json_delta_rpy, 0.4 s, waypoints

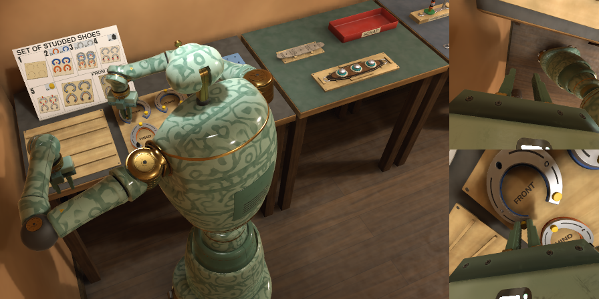R 543 14 43, 0 1 -100, -78 -62 -1, 13. L 343 400 125, 0 0 -100, -38 -93 1, 35. Base. Camera -628 595 1303, 46 -45 -77, -70 -71 -1

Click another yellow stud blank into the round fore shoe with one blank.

{"right": {"position": {"x": -0.2, "y": -0.2, "z": -10.0}, "grip": 0.00}, "left": {"position": {"x": 0.0, "y": -0.1, "z": 0.1}}, "base": {"forward": 0.1, "left": 0.1, "turn_left": 0.0}}
